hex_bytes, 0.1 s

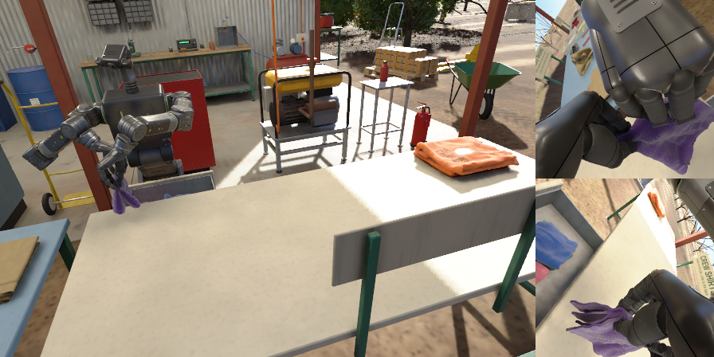R -609 544 1100, 10 95 -29, 97 -2 26, 4, tips 14 32 125, 21 52 126, 4 52 128, -13 49 122, -28 48 110. L -586 545 1012, 2 99 -13, 97 2 26, 3, tips 15 -33 125, 22 -51 126, 2 -50 127, -12 -47 122, -28 -49 109. Base. Camera 1516, -3 48 88, 100 6 0

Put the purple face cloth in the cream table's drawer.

8538017DA80B80A809FFC8008008008008008008008008008008008008008008008557FE7E77FF816800FED800800800800800800800800800800800800800800800800800800
